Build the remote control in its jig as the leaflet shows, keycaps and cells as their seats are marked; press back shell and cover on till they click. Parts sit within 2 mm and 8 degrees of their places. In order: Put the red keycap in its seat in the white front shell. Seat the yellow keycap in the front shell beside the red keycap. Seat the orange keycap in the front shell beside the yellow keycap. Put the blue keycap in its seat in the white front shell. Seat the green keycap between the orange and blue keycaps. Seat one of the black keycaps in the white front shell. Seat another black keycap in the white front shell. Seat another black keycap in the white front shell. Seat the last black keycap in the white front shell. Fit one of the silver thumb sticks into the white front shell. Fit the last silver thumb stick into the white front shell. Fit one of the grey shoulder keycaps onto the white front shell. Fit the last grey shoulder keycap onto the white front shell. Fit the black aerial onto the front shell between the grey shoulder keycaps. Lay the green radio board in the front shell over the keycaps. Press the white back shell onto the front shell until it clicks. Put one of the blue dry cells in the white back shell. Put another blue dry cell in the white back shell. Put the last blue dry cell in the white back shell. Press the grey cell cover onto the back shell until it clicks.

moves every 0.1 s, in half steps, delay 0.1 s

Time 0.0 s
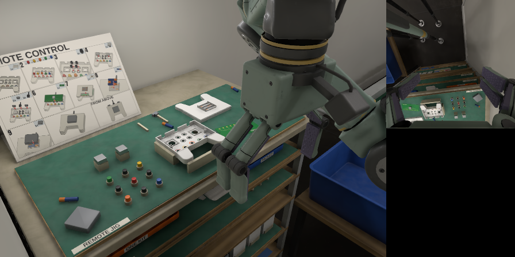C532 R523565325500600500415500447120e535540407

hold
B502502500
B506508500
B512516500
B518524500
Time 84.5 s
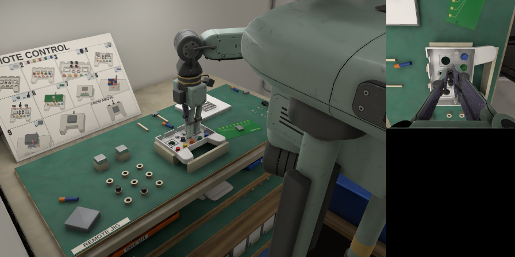C532 R495621441500600500565500424011e585564450

hold
hold
hold
R500500500502500501503
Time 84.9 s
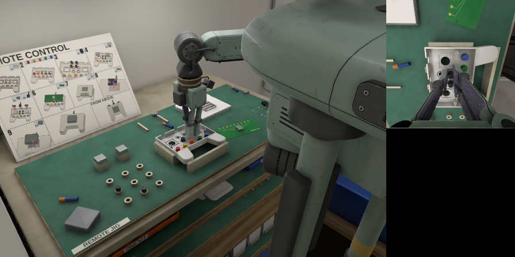C532 R495622441500600500565500424011e585564450

hold
R500492500
R501478498
R491468482500492500506
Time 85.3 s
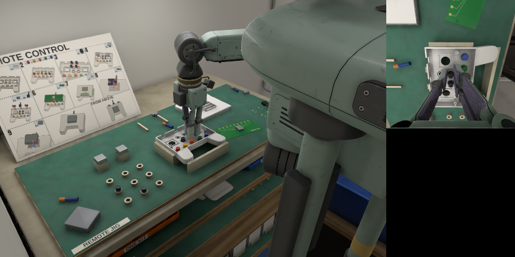C532 R495621441500600501565501424014e585564450

R475468455498480499500
R461474433498470499500e447486517
R455484418500466500500e434490522
R453494413500464500500
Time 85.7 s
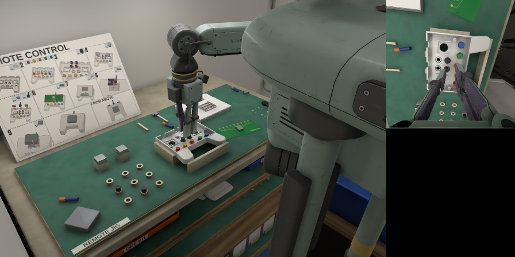C532 R491615433500600500574500433020e579560451

R452500410500464500500
R453508413500464500500
R454514411497462501500
R452518410497462501500e401500508
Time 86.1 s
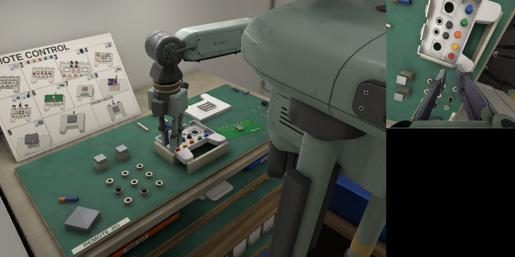C532 R481615414500600501589500455020e562557454

R453520413499464502500e390522511
R457520419500466500500e388536511
R462518431497470501500e405526499
R470518448497478501500e434514495
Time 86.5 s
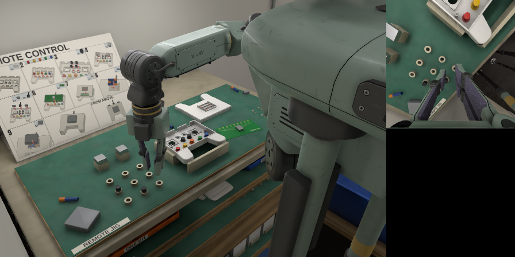C532 R472619396500600501598500480020e538560456

R481516466499486502500
R490512480500492500500
hold
hold
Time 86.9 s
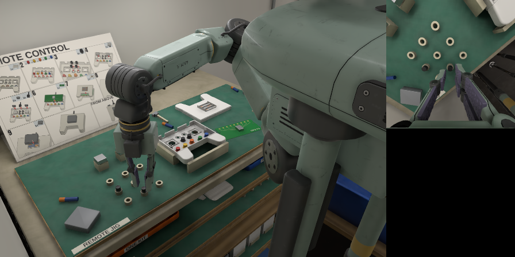C532 R467622387500600501600500492020e527561454

hold
hold
hold
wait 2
R500506500
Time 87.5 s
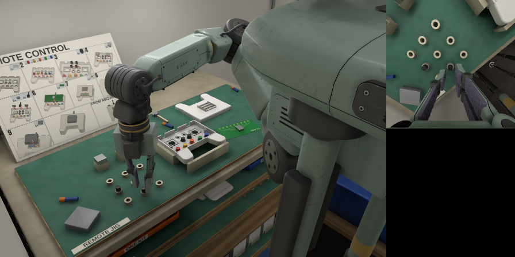C532 R467622387500600500600500493020e527561454

R498514499
R498518499
R500516500
R500512500499500502500
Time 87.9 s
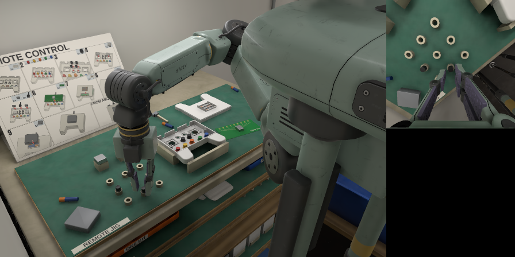C532 R467625387500600500600500492020e527562454

R500506500499500502489
hold
hold
hold
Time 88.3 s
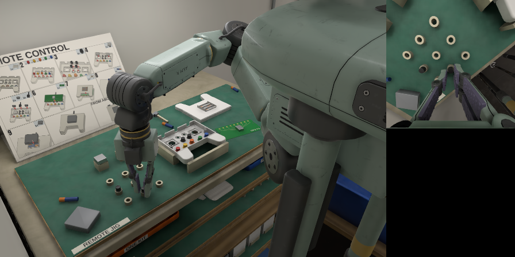C532 R467626387500600500600500492012e527563455

R500498500
R500486500
R503472508500504500500
R511464537501516498500
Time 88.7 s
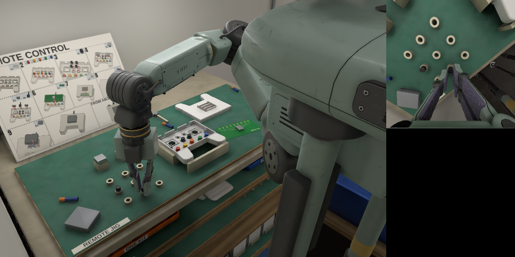C532 R467624387500600500600500492011e527562454

R522464569499528497500
R531468593499538497500e591502513
R535470603500544496500e598504509
R536472609498546495500e595502501
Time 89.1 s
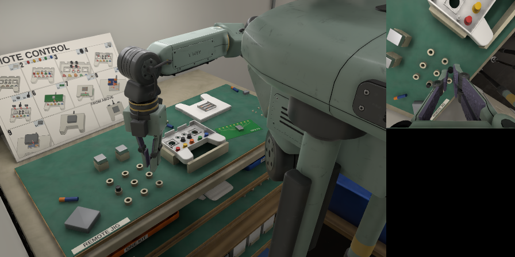C532 R472617403501600499595499470011e541561456

R536476609498548495500e590500497
R536490609500546496500e580504494
R535506603500544496500
R530518590499538497500
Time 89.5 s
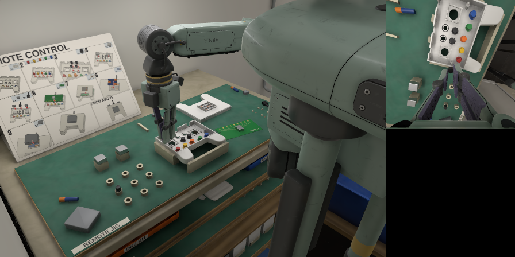C532 R479613426504600497580495440011e561562456

R523526571499530497500
R516526545499520497500
R508522528501512498500
R503512512
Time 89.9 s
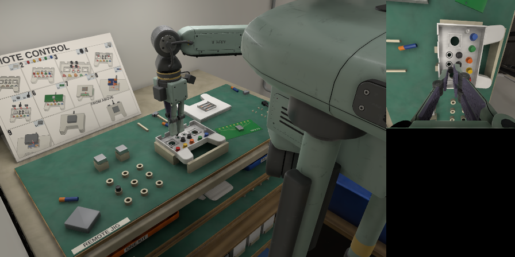C532 R484618439504600494566493425011e570565456

hold
R500500500
hold
R500500500500502500500
hold
R500500500500500500500
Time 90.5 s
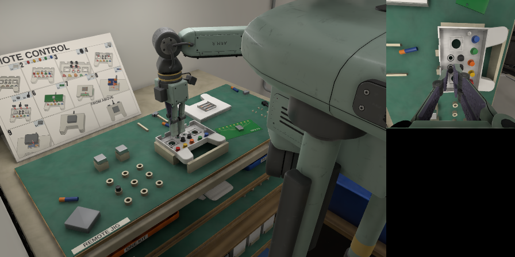C532 R484619440504600495565493424011e571565455

hold
hold
R500504500
R498508499
R498510499
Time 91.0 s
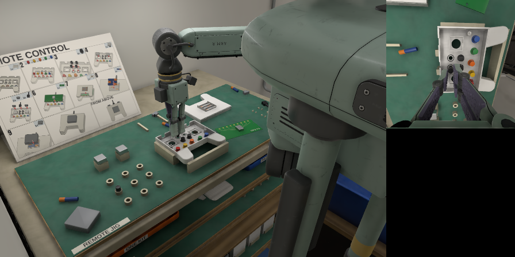C532 R484620440504600495565493424011e571565455

R500508500
R500508500
R500508500
R501506498
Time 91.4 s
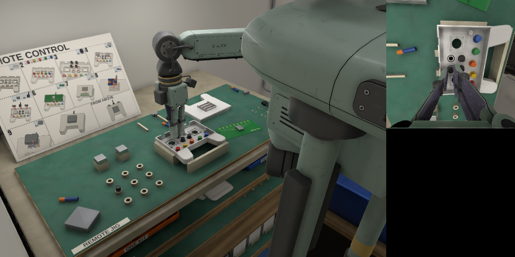C532 R484621440504600495565493424011e571566456

hold
hold
hold
R500500500500500500503
hold
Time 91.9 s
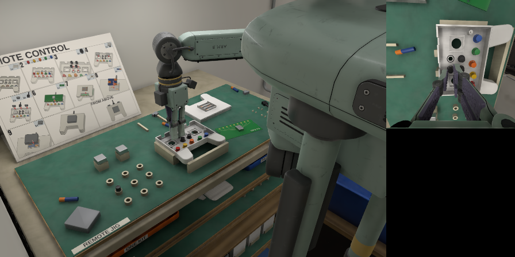C532 R484622440504600495565493424011e571566456

R500492500
R500478500
R486472482500492500506
R465478452502476501500e454492509
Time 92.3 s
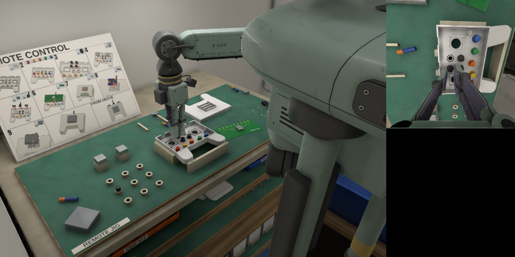C532 R484620440504600495565493424014e571565455

R447488426504464502500e428494512
R438498412503458504500e413496511
R435506404501456503500
R432512401501456503500
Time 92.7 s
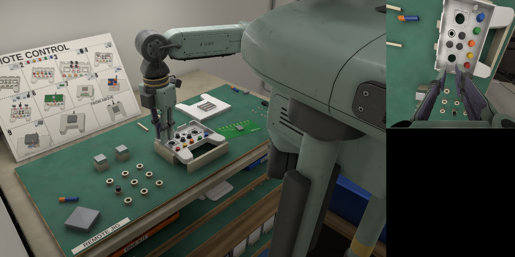C532 R474617426504600498581496441020e557563457

R435516404502456505500
R435516404502454505500
R441516416500460504500e402510486
R449514427498466504500e414514485
